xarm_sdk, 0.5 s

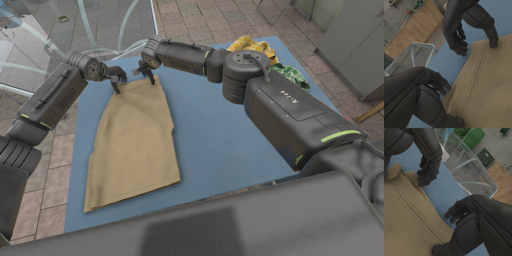R 673 52 825, 0 0 -100, 91 41 0, 48, tips 12 9 105, 18 70 106, 3 70 105, -10 70 103, -24 72 92. L 656 166 824, 0 0 -100, -93 36 0, 49, tips 12 -9 105, 18 -70 105, 3 -70 105, -11 -70 103, -23 -72 92. Base. Head -12 60. Camera 120 -13 1331, 48 -10 -87, -21 -98 0
right.set_servo_cartesian([673.5, 52.5, 825.0, 180.0, -0.1, 113.9])
right.set_gripper_position(506)
right.move_thumb(12.2, 8.9, 104.6)
right.move_index(18.0, 69.5, 105.6)
right.move_middle(3.1, 69.6, 105.5)
right.move_ring(-10.3, 69.8, 102.5)
right.move_little(-23.6, 71.8, 92.0)
left.set_servo_cartesian([655.7, 166.1, 824.3, -179.9, 0.0, -111.2])
left.set_gripper_position(513)
left.move_thumb(12.0, -8.5, 105.0)
left.move_index(17.9, -70.1, 105.1)
left.move_middle(3.3, -69.6, 105.0)
left.move_ring(-10.6, -69.6, 102.5)
left.move_little(-23.0, -72.0, 91.7)
base.move(0.0, 0.0, 0.0)
head.move(-11.9, 60.1)

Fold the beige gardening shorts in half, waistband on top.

right.set_servo_cartesian([673.5, 52.7, 804.9, 179.8, 0.0, 113.8])
right.set_gripper_position(507)
right.move_thumb(12.2, 8.6, 104.6)
right.move_index(18.4, 69.7, 105.5)
right.move_middle(3.2, 70.0, 105.3)
right.move_ring(-10.6, 70.1, 102.6)
right.move_little(-23.8, 71.5, 91.7)
left.set_servo_cartesian([655.5, 166.0, 804.8, -179.9, 0.0, -111.2])
left.set_gripper_position(509)
left.move_thumb(11.8, -8.5, 105.0)
left.move_index(18.8, -69.9, 105.1)
left.move_middle(3.3, -69.6, 104.9)
left.move_ring(-10.8, -68.8, 102.9)
left.move_little(-23.0, -70.0, 91.7)
head.move(-12.1, 60.0)
